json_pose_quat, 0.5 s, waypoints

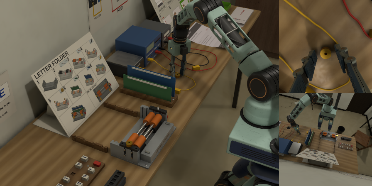R 517 -376 28, 1 0 -100, -55 -84 0, 46. Base. Camera -127 1247 1150, 38 -72 -58, -88 -47 0
{"arm": {"position": [0.517, -0.376, 0.028], "rotation": [0.001, -0.959, 0.285, -0.005], "gripper": 0.046}, "base": [0.000, 0.000, 0.000]}

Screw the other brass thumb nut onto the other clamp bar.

{"arm": {"rotation": [0.001, -0.959, 0.284, -0.005], "gripper": 0.006}}
